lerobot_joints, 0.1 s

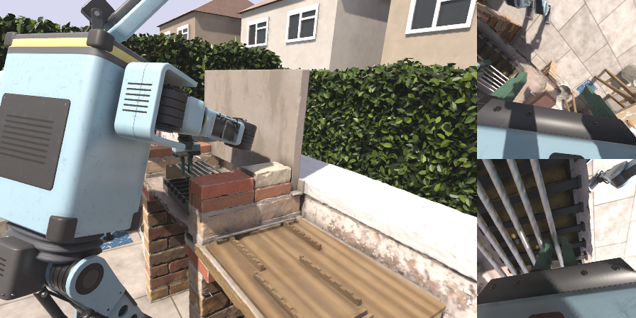R joints 90 17 -84 94 72 -92 20, 457 -32 120, 0 -1 -100, -82 57 0, 19. L joints 129 67 -78 124 115 -110 63, 342 308 400, 0 0 -100, 0 100 0, 110. Torso joints 464. Base. Camera -538 -707 506, 89 39 -26, 41 -91 5
{"right_j1.pos": 90.2, "right_j2.pos": 17.1, "right_j3.pos": -83.6, "right_j4.pos": 94.0, "right_j5.pos": 72.0, "right_j6.pos": -92.2, "right_j7.pos": 20.4, "right_grip.pos": 17, "left_j1.pos": 129.3, "left_j2.pos": 67.2, "left_j3.pos": -77.7, "left_j4.pos": 124.3, "left_j5.pos": 115.2, "left_j6.pos": -110.2, "left_j7.pos": 62.7, "left_grip.pos": 100, "t1.pos": 463.7, "forward.pos": 0.0, "left.pos": 0.0, "turn_left.pos": 0.0}

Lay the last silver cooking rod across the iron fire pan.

{"right_j1.pos": 91.9, "right_j2.pos": 17.6, "right_j3.pos": -81.9, "right_j4.pos": 95.8, "right_j5.pos": 73.9, "right_j6.pos": -94.5, "right_j7.pos": 21.2, "right_grip.pos": 17, "left_j1.pos": 129.3, "left_j2.pos": 67.2, "left_j3.pos": -77.7, "left_j4.pos": 124.4, "left_j5.pos": 115.2, "left_j6.pos": -110.2, "left_j7.pos": 62.7, "left_grip.pos": 100, "t1.pos": 463.8, "forward.pos": 0.0, "left.pos": 0.0, "turn_left.pos": 0.0}
